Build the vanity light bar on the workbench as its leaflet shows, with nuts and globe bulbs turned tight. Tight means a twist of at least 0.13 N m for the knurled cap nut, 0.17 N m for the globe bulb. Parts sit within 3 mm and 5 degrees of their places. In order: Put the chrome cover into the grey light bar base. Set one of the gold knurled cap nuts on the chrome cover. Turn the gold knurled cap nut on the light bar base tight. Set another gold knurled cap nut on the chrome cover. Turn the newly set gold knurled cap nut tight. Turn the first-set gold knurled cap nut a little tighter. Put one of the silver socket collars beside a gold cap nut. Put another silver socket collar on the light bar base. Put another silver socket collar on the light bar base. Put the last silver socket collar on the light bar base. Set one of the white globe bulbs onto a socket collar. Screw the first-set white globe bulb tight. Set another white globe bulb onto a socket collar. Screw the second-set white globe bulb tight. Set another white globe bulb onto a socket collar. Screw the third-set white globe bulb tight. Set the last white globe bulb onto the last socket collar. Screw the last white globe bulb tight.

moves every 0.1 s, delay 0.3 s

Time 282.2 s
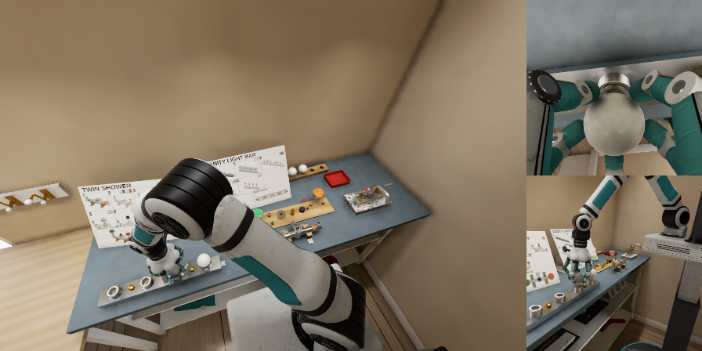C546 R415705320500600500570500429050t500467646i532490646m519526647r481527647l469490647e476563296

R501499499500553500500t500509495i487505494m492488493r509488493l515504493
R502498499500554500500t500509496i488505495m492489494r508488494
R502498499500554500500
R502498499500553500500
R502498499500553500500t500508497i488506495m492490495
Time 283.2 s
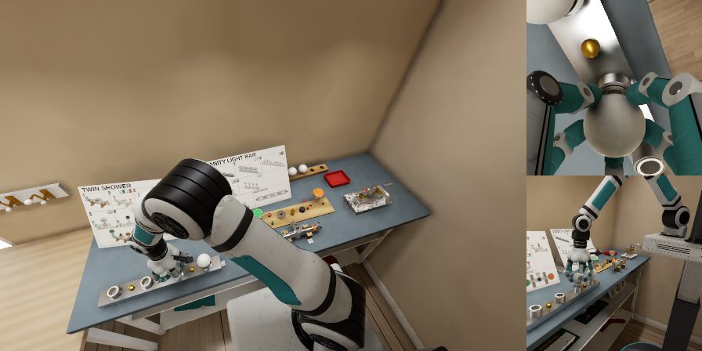C546 R415705319500600500408500461044t500469645i529490646m517524646r482525646l471491646e476563296

R501498499500551500500
R501498499501551500500
R501498499501550500500
R501498499500550501500
R501498500500551501500
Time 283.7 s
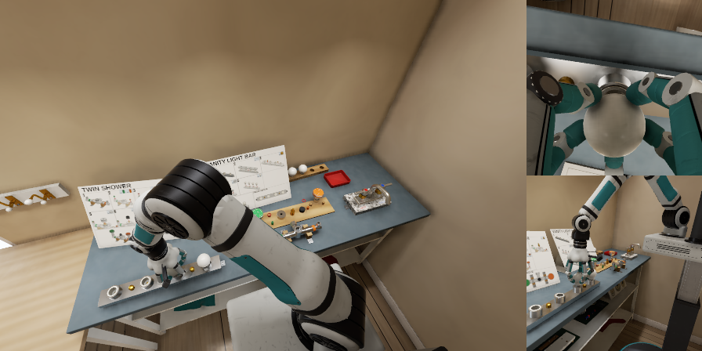C546 R415706320500600499416501554045t500469645i529490646m518524646r482525646l471491646e475564297

R501498500500551500500
R501498499500551500500
R501498500500551500500
R501497500500551500500
R501497500500551500500
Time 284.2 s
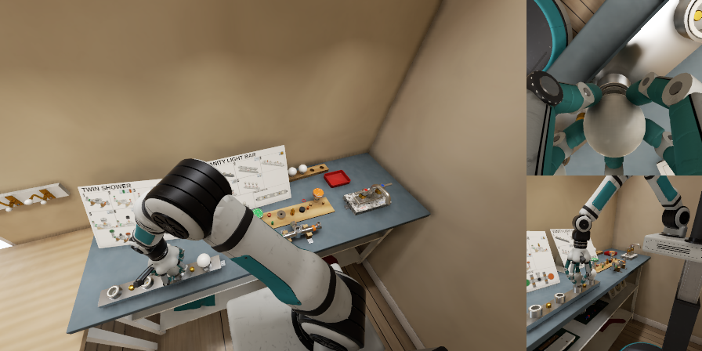C546 R415706320500600500496500600044t500469645i529490646m518524646r482525646l471491646e475563297

R501498499500551500500
R501498499500551500500
R501497500500551500500
R502497500500551500500
R502498500500546500500
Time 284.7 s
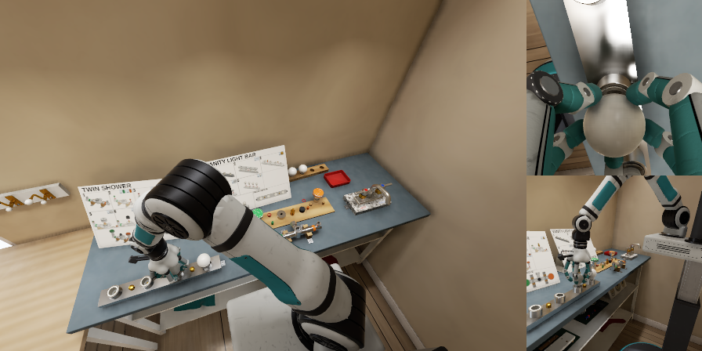C546 R415706320500600500580500560045t500469645i529490646m517524646r482525646l471491646e475563297

R501497499500527500500i489507495l514503494
R501497499500509500500
hold
hold
hold
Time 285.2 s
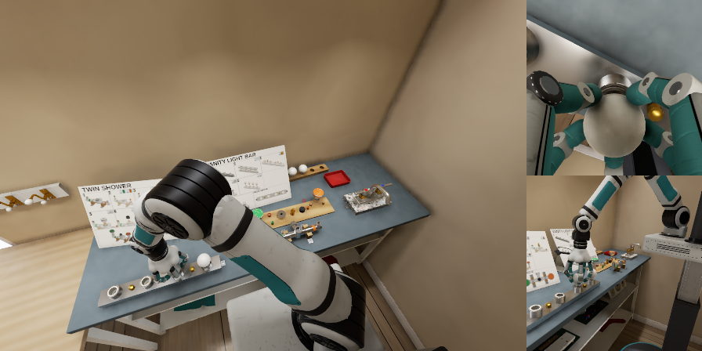C546 R415706320500600500599500484045t500469646i529490646m517524646r482525646l471491646e476564297

hold
R502496500
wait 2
Rt500506498i492504497m495493497r506492496l510503496
R501496499500499500500t500502499i498501499m499498499r502498499l503501499
R501496499500497500500t500499500i501500500m500501500r500501500l499500500
R502496499500496500500
R502497499500490500500t500499500m501500500r500500499
R502498499500482500500t500499500i501500500m501500500r500500499l500500499
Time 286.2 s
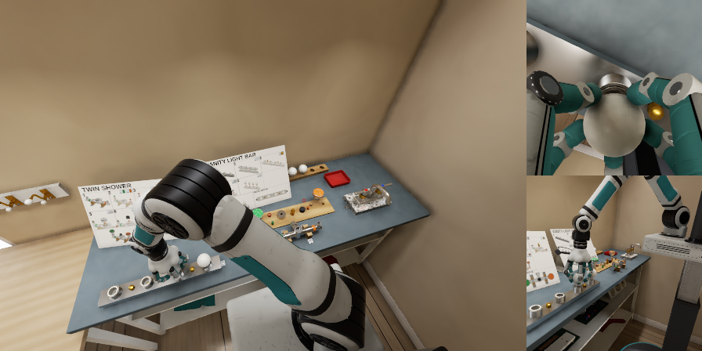C546 R415706320500600500599500484046t500469646i530490646m518524646r481525646l471490646e476563297

R501499500500468500500t500497500i503499500m502502500r498502500l497499500
R501500500500454500500t500497499i503498499m502503499r498503500l496499499
R502500499500448500500t500498500i502499500m502503499l497499500
R502499499500447500500m502503500l498499500
R501498499500447500500t500499501i501500501r499502501l498499501
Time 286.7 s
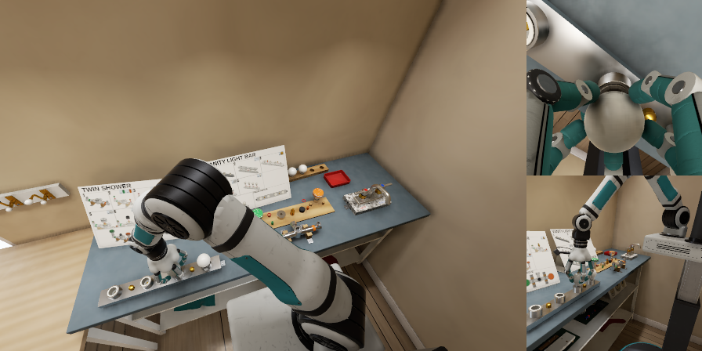C546 R415705320500600500599500514051t500466646i532490646m519527646r480526646l468490646e476563296

R501499499500447500500t500499501i501500501
R501499499500447500500t500498501m501501501
R502499500500447500500t500499500i501500500
R502499500500447500500
R502499499500447500500
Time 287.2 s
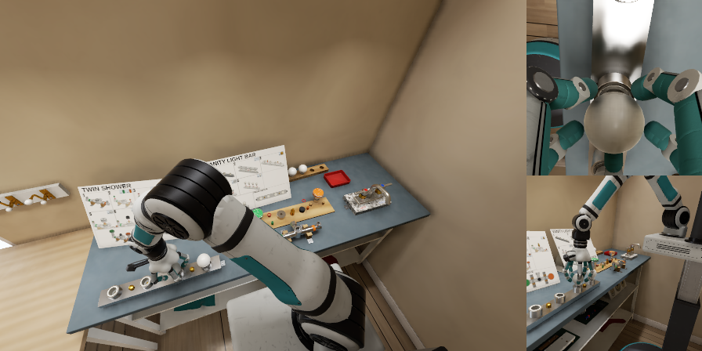C546 R415705320500600500542500591058t500463646i535489646m521530646r478530646l465488647e476563296

R501499499500447500500
R501499499500447500500
R501499500500447500500
R501499500500447500500
R501498499500447500500
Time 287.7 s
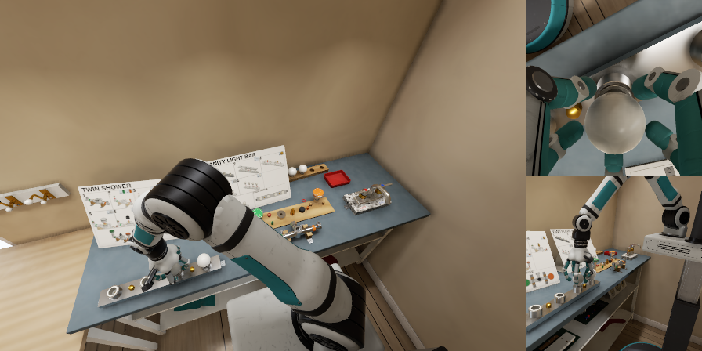C546 R415705320500600500446500584059t500462646i536489646m522531647r478530647l464488647e476563296

R501498499500447500500
R502499499500447500500
R502499500500448500500
R501499500500448500500
R501499499500447500500
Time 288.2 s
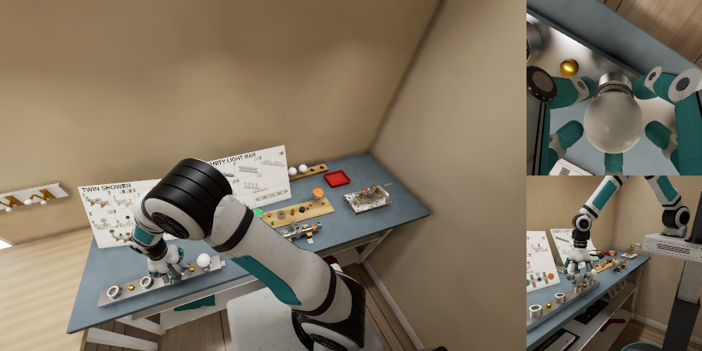C546 R415705320500600500400500499059t500462646i536489646m522531647r478530647l464488647e476563296

R502499499500447500500
R502499499500447500500
R501499499500447500500
R501499499500447500500
R501498499500447501500
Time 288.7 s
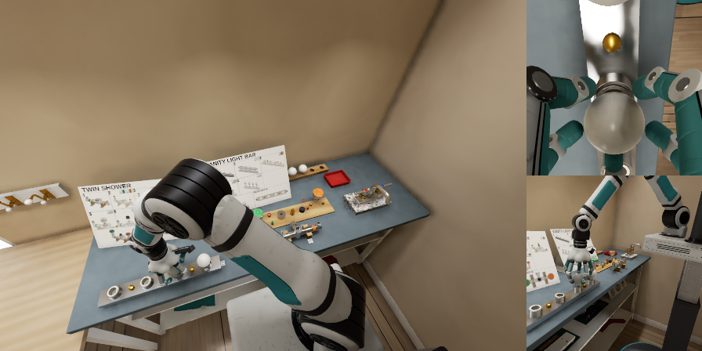C546 R415705320500600500446500416059t500462646i536489646m522531647r478530647l464488647e476563297

R501498500500447501500
R502499500500447500500
R502499499500451500500
R501499499500469500500
hold
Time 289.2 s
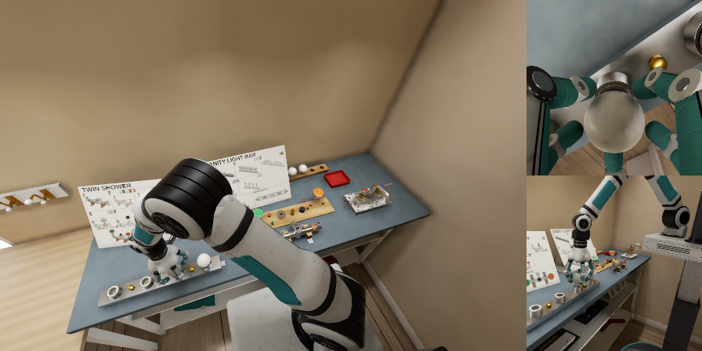C546 R415705320500600500542500409059t500462646i536489646m522531647r478530647l464488647e476563297

hold
hold
hold
hold
R502500499
hold
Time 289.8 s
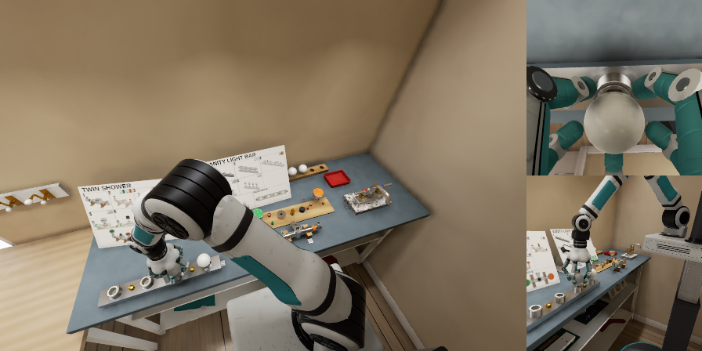C546 R415705320501600500579499439059t500462646i536489646m522531647r478530647l464488647e475563297

R501500500
R501499500
hold
Rt500501500i499500500m499498500r501499500l502501500
Rt500505500i495501500m497495500r503496500l505502500
R501499499500502501500
R501499499500509501500t500505500i496501500m497495500r503496500l505502500
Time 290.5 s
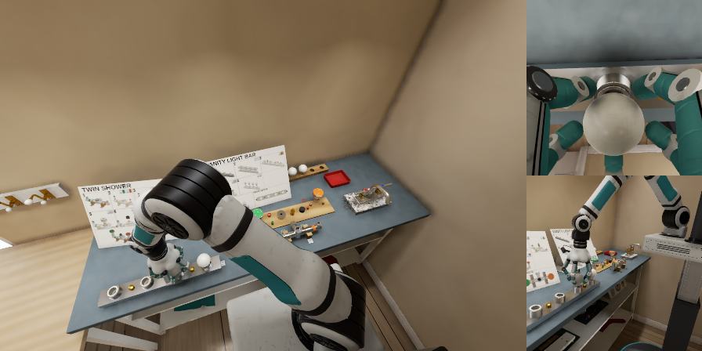C546 R415705320501600500579499438059t500462646i536489646m522531647r478530647l464488647e475564297

R502499500500518500500t500504500i496502500m497497500r503496500l504501500
R502499500500532500500t500503499i496502498m497496498r503496498l505502498
R501499499500546500500t500506497i491503496m493492495r506492496l511503495
R501499499500552500500t500510495i487504494m490488493r509488493l516504492
R501499500501553500500m491489494l515504493
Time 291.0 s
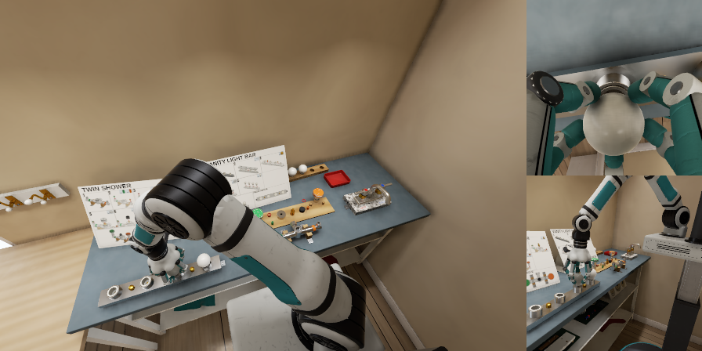C546 R415705320500600500565500424048t500468647i530490647m519525647r481526647l469490647e476563297

R501498500500553499500r507489494
R501498499500553500500t500508497l514503494
R501498500500553500500
R502498500500553500500
R502498500500554500500
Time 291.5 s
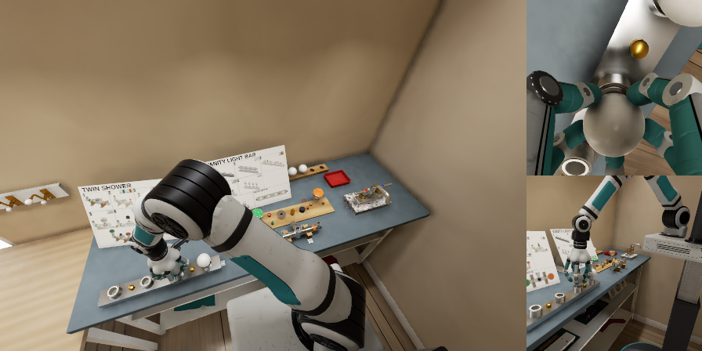C546 R415706320501600500473500404045t500469646i529490645m519524646r483525646l471491646e475564297

R502498500500554500500
R502498500500553500500
R502498499500553500500m490490494r506488495
R502498499500553500500
R502498500500553500500
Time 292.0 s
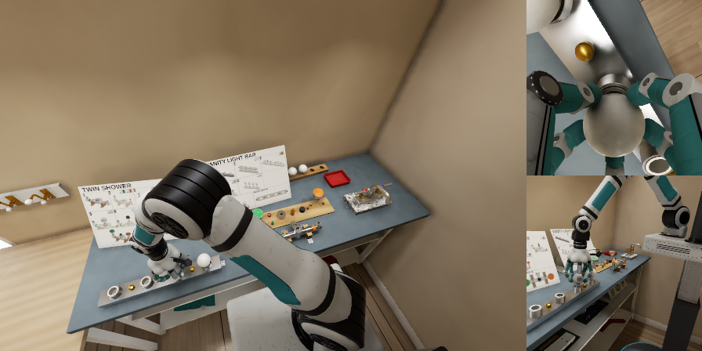C546 R415706320500600500404500471045t500469646i529490645m519524646r483525645l471491646e475564297

R502498500500553500500
R502498500500553500500
R502498500500554500500
R502498499500553500500
R502498499500552500500
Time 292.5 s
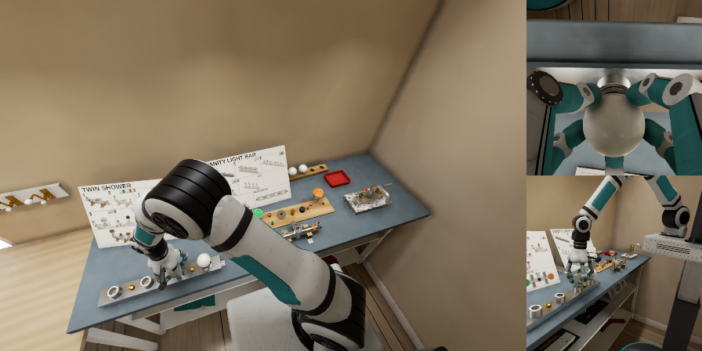C546 R415706320500600500424500565045t500469646i529491645m518524646r482525646l471491646e475564297

R502498499500551500500
R502498499500551500500
R502498499500551500500
R502498499500551500500
R502498499500551500500r505488495l514503494
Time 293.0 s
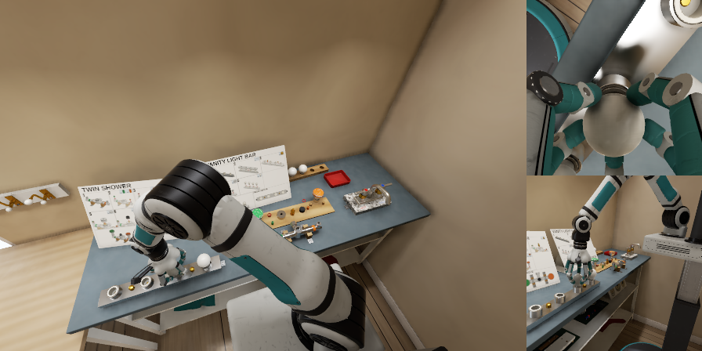C546 R415706320500600500513500599045t500469646i529490645m518524646r482525646l471491646e475564297

R502498499500550500500
R502498499500550500500
R501498499500551500500
R501498499500551500500
R501497499500539500500
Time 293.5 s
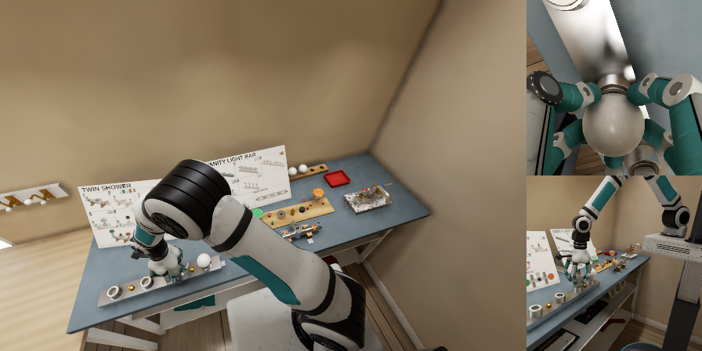C546 R415707320500600500588500547045t500469646i529490645m518524646r482524646l471490646e475564297

R501497499500519500500
hold
hold
hold
hold
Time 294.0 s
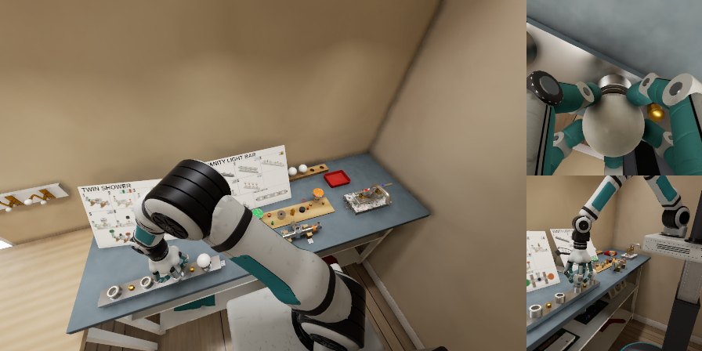C546 R415707320500600500599500484045t500469646i529491645m518524646r482524646l470490646e475564297

Rt500505499i494501498m495495498r503494498l507502498
R501497499500499500500t500499500i499500500m500499500r501500500l501500500
R501497499500497500500i501500500m501500500r500501500l499500500
R501498499500495500500m500500499
R501498499500490500500t500500499i500500499m500500499r499500499l499500499
R502499499500483500500t500499500i501499500m500500499r499500500
R502499500500468500500t500496500i503498500m502502500r498503500l497499500
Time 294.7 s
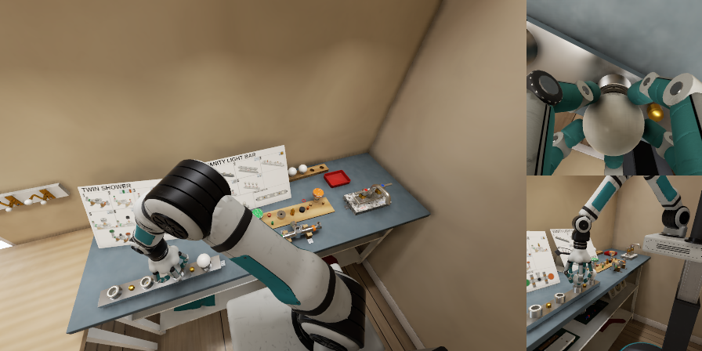C546 R415706320500600500599500486048t500467646i531490646m519525647r481525646l469490647e475564297

R501499500500455500500m502502500
R501499499500449500500t500498500m502502500l497499500
R502499499500448501500t500499500i502499500m502502500r499502500
R502499499500447501500m501502500r499502500l498499500
R502499500500447500500
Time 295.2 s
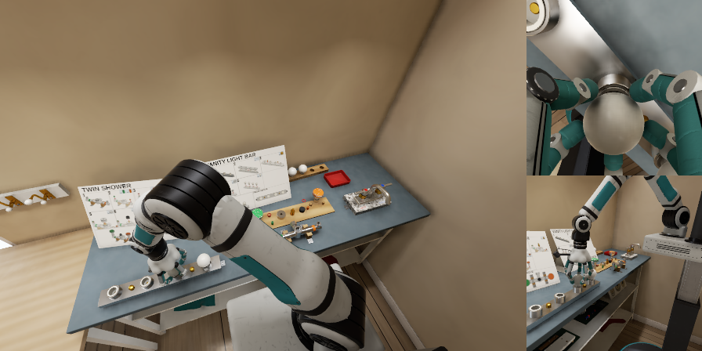C546 R415706320500600500594500533054t500464646i533489646m520528646r479528646l467489646e475564297

R501499500500448500500t500499501i501500501l499500501
R501499499500448500500
R501499499500448500500
R501499499500448500500
R502499500500448500500m501501501
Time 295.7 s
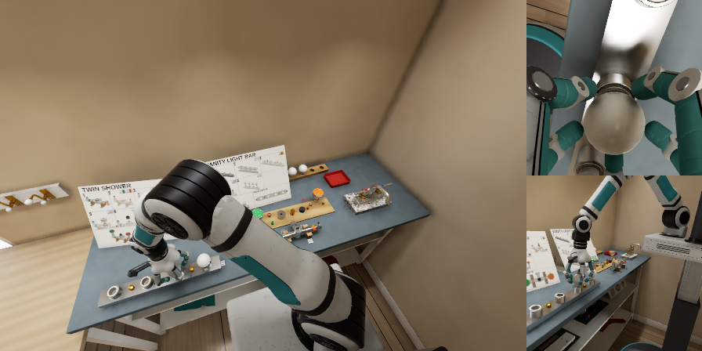C546 R415706320500600500524500597059t500463646i535488646m522530646r478530646l464488646e475564297

R502499500500447500500
R501499499500447500500
R501499499500448500500
R501499499500448500500
R501498499500448500500
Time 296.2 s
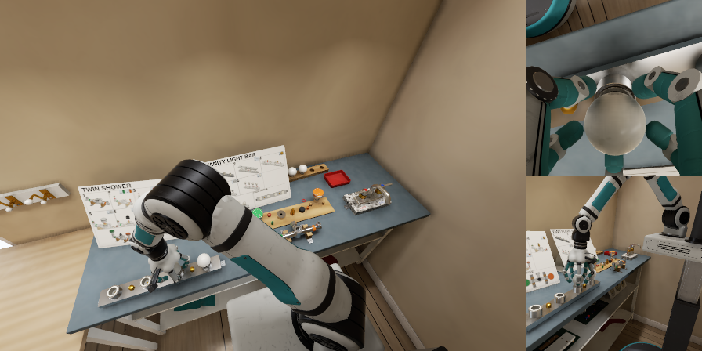C546 R415706320500600500432500573060t500462647i536488647m522531647r478530646l464488647e475564297

R501498499500454500500
R502499500500474500500
R502499500500492500500
hold
hold
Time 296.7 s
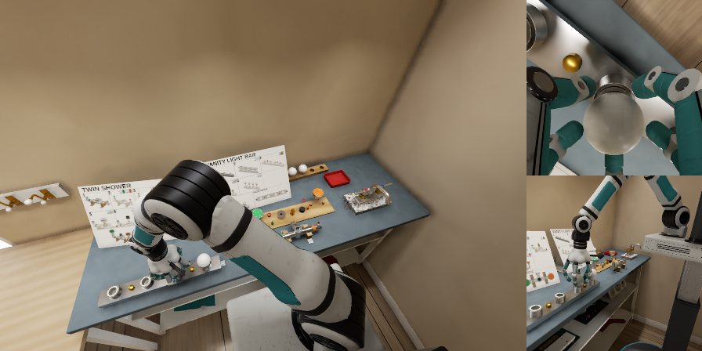C546 R415706320500600500401500487060t500462647i536488647m523531647r478530646l464488647e475564297

R501499499500501500500t500503500i497501500m498497500r501499501l503501500
R501499499500503500500t500506500i495502500m496495500r502497501l505502500
R501499499500509500500t500506500i495502500r503497501l505502500
R502499499500517500500t500506500i495502500m496495500r504496500l505502500
R502499499500528500500t500502499i498501499m498498499r502498499l502501499
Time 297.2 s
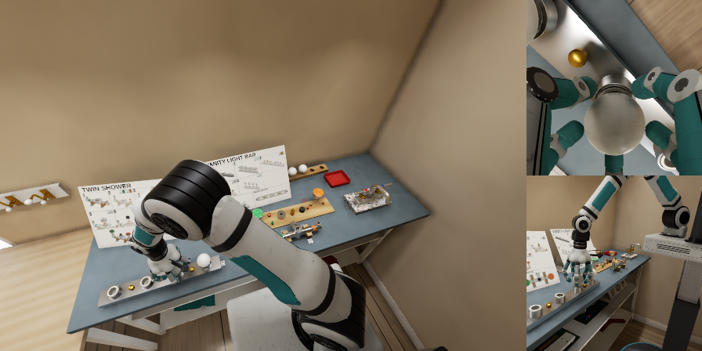C546 R415706320501600500402501480058t500464647i535489647m522530647r478530647l465489647e475564297

R501499500500537500500t500505498i493502497m495493497r504494497l507502497
R501499500500541500500t500509496i488504495m492489494r507489495l512503495
R501499500500542501500t500510495i486505494m490487493r508488494l513504494
R501498500501542501500t500510496
R501498500501542500500t500510496
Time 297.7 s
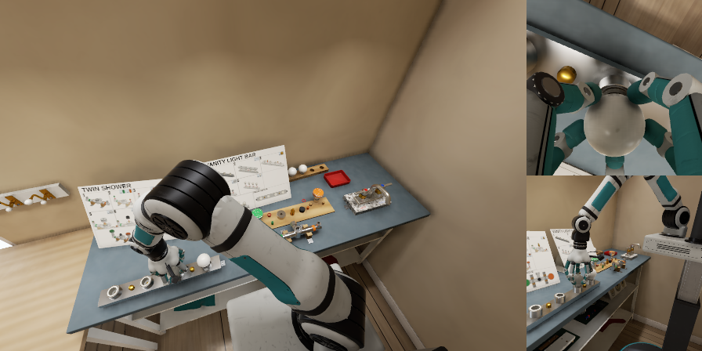C546 R415706320501600499404501528047t500469647i530490646m519526647r482526646l471491646e475564297

R501498500500542500500
R501498500500542500500
R501498500500536500500
R502498500500530500500
R502497500500528500500
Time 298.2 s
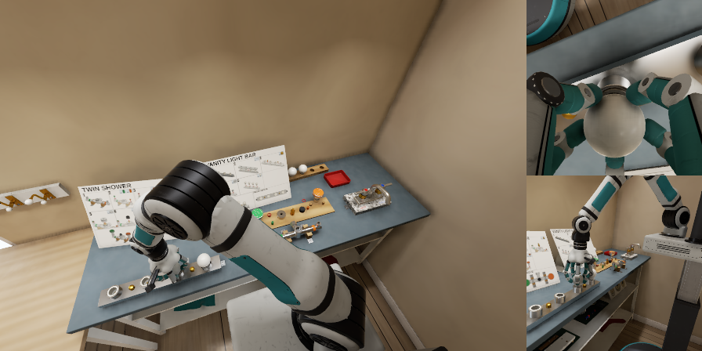C546 R415707320500600500453501588046t500470646i529490646m519525646r482525646l472491645e475564297

R502497500501527500500
R502497500501527500500
R502497500500527500500
R502497500500528500500i487507494
R502497500501528500500
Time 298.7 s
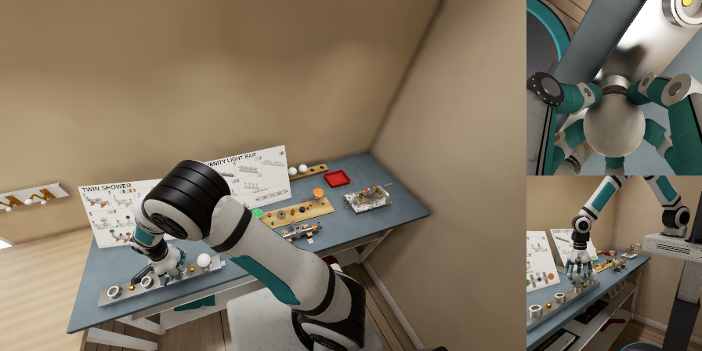C546 R415707320501600500508500600046t500470646i529490646m519525646r482525646l472491645e475564297

R502497500501527500500
R502497500500527500500
R502497500500527500500m489489494r505488495
R502497500500527500500
R502497500501521500500i487509494l512502496
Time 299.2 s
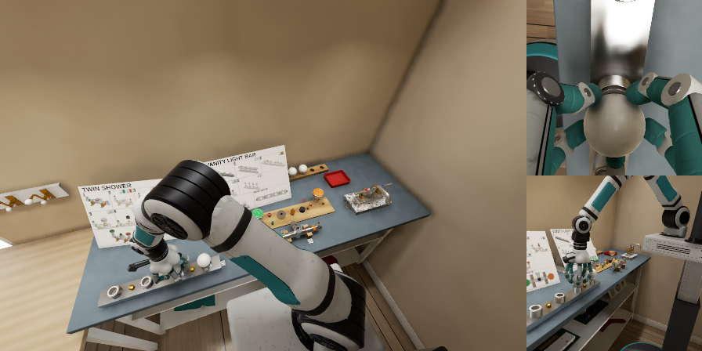C546 R415707320500600500557500582046t500470646i529489646m520524646r483526646l472492645e475564297

R502497499501513500500i488509494m487491494r503487495l513499495
R502497498500510500500
R502499499500499500500i490510495m486494494r500485495l515496495
hold
hold
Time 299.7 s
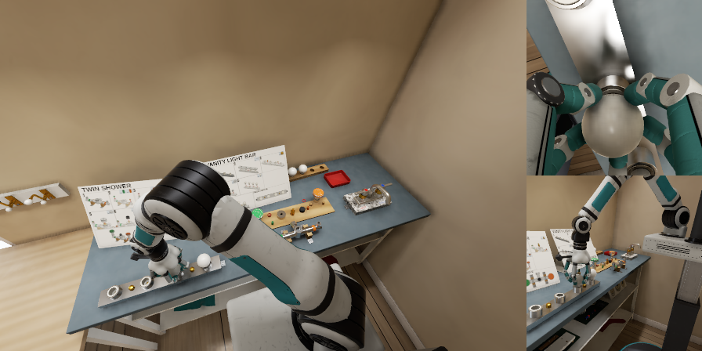C546 R415707320500600500582500557044t500470646i528489646m520522646r485527646l470494646e475564297

hold
Rm487494495r500485495l516497494
Rt500508497i492506496m492494496r500488496l512500496
R502498498t500503499i497502499m497498499r500496499l504499499
Rt500499500i501500500m501500500r500501500l499500500
hold
R502498499t500499500i501500500m500501500r499500500
Rt500499500r499500500l499500500
Rt500497500i502499500m500503500r498502500l497499500
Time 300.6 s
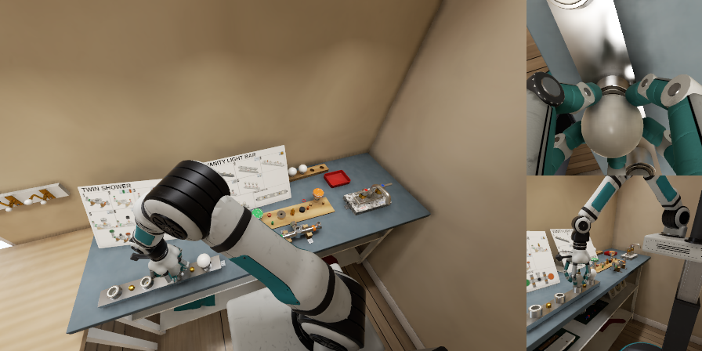C546 R415707320500600500581500559046t500469646i529490646m520523646r484527646l469492646e475564297

Rt500493500i507498500m503507500r495505500l494497500
Rt500494500i507498500m503507500r495504500
R501499499r496502500
Rl498498500
hold
hold
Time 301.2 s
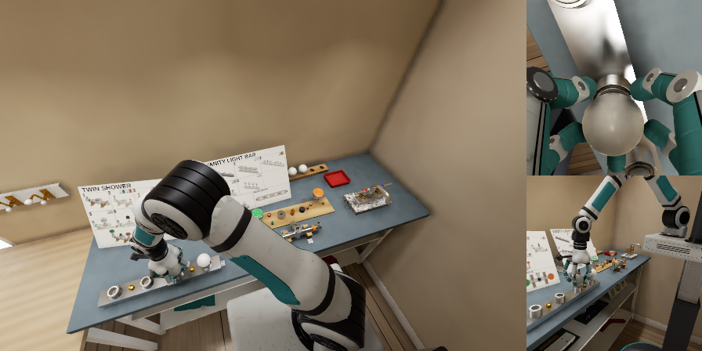C546 R415707320500600500581500559059t500462647i535488646m522529646r479532646l464490646e475564297

R501497499
R501494499
R502484500r499500500
R504473501
R515465508
R529463516
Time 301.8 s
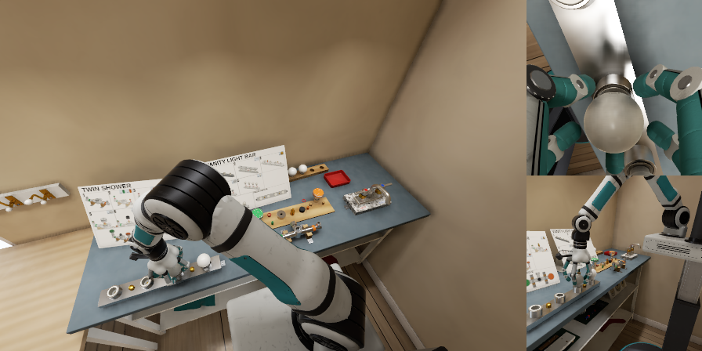C546 R415705320500600500581500559062t500461647i537488646m523531646r478532646l462488646e475564297

R543474525
R551488530500499500500
R554495532501494500500
R555496532502489501500
R555496532503487501500
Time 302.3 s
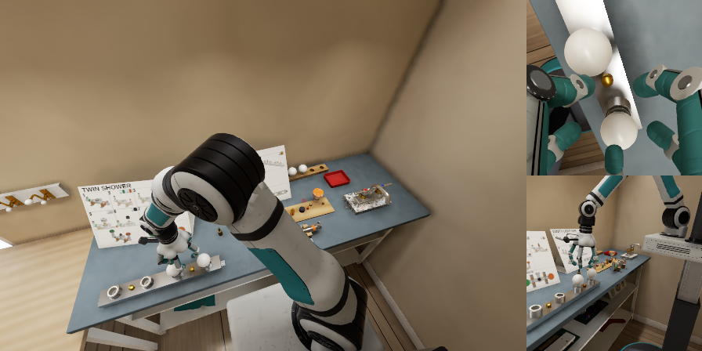C546 R429690329500600500581500559063t500461647i537488646m523531646r477532646l462488646e488552297

R555495532503487500500
R555495532503486500500
R555496532504486500500
R554496532504486501500
R554496532503486500500
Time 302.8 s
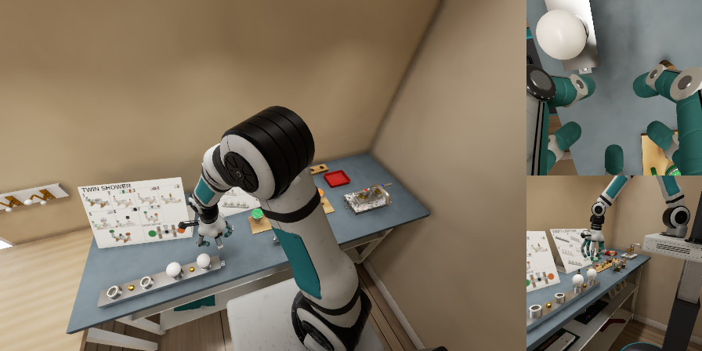C546 R458688346497600503567499575063t500461647i537488646m523531646r477532646l462488646e504545302

R554495534503487500500
R553496535504487500500
R552496536504486500500
R551495538504486499500
R550495540504487499500
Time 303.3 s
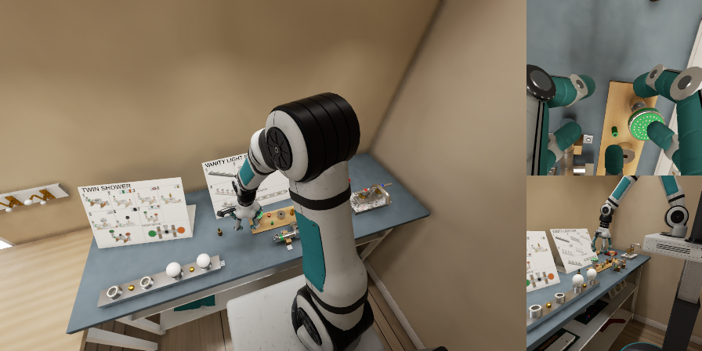C546 R487686365494600508545496589063t500461647i537488646m523532646r477532646l462488646e518542306

R550496540504487499500
R548496542504486499500
R546496544504486499500
R544497545504487499500
R542496546505487499500
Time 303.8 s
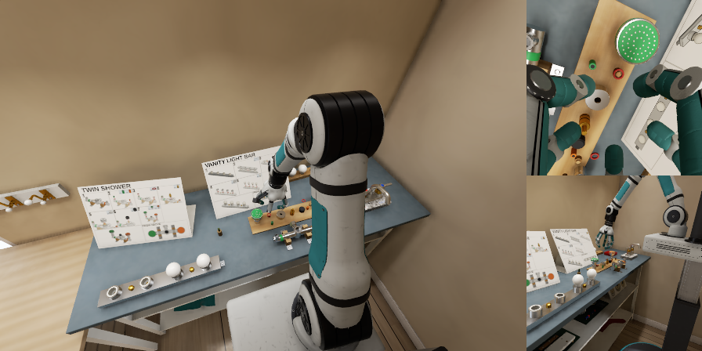C546 R513684386491599512521490597063t500461647i537488646m523532646r477532646l462488646e529543313

R539496548505487499500
R537496550504487499500
R534497553504487499500
R530497554505487499500
R527497555505487498500
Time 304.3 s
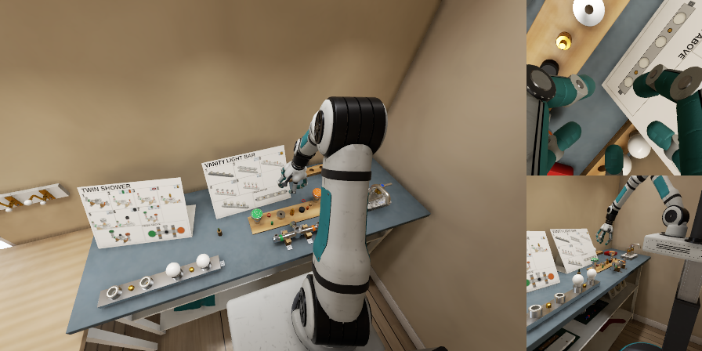C546 R535682412488598517496483598063t500461647i537488646m523532646r477532646l462488646e539551325

R526496556505487498500
R525496555505487499500
R524497553505487499500
R521502546505489499500
R517508538505491499500
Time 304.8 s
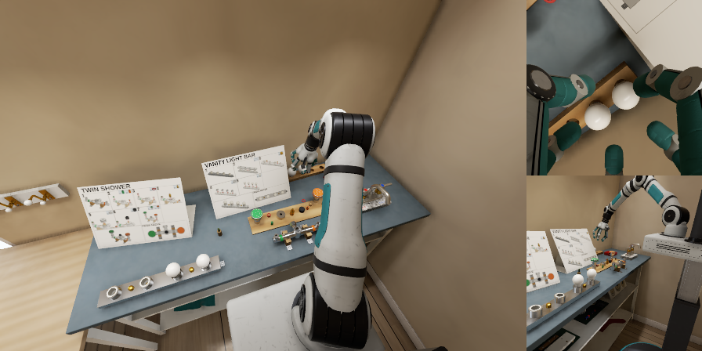C546 R551681443486597520471476593063t500461647i537488646m523532646r477532646l462488646e547567341

R514514533505491498500
R510526522505490498500
R505537510505489498500
R501535502505492499500
R499526500503495499500
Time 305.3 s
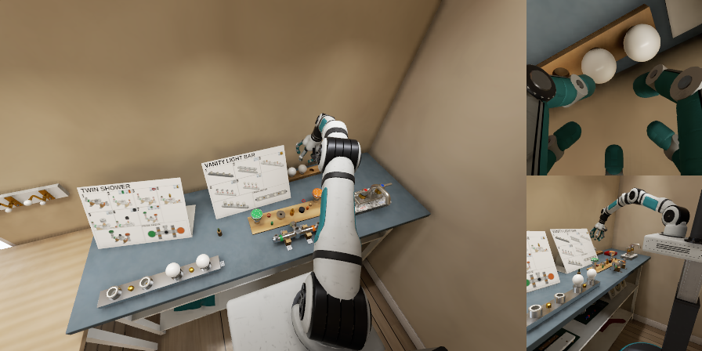C546 R561686465483596524452471583063t500461647i537488646m523532646r477532646l462488646e553592354

R499513499
hold
R500499498
hold
hold
